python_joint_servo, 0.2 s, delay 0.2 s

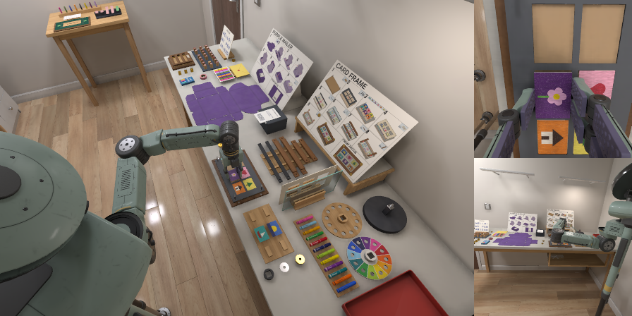R joints -44 93 82 108 -95 -97 68, 694 -84 39, 0 0 -100, 73 -68 0, 39. Torso joints 617. Base. Camera 140 -405 920, 56 30 -77, 43 -90 -4
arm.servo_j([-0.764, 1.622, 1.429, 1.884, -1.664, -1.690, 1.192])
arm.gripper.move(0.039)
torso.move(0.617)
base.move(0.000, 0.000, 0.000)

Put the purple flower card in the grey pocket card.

arm.servo_j([-0.765, 1.617, 1.434, 1.886, -1.657, -1.686, 1.191])
arm.gripper.move(0.035)
